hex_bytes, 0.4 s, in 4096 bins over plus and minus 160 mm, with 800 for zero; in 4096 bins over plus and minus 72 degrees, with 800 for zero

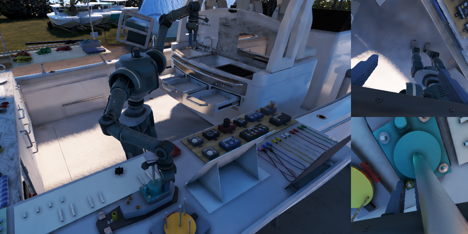R -44 776 712, 0 100 0, -34 0 94, 18. L 115 330 1574, 0 100 0, -31 0 -95, 110. Base. Camera 865, 0 51 86, 100 0 0

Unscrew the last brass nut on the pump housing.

8017FC7FE803801B37D62800800800800800800000800800800
